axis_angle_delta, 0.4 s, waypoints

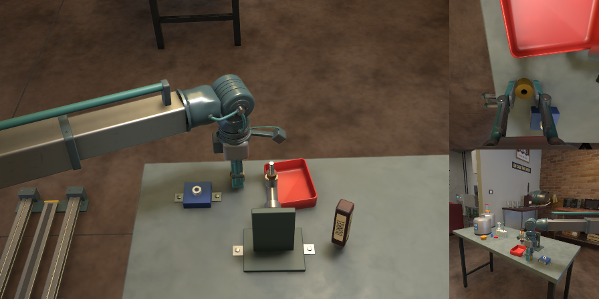R 564 646 18, 0 0 -100, 53 -85 0, 31. Base. Camera 973 -19 919, -38 58 -72, 87 49 -7

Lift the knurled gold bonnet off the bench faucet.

position: 0.0 0.0 -0.1; rotation: 0.19 -0.98 0.00 0.5; gripper: 4.6
base: 0.0 0.0 0.0
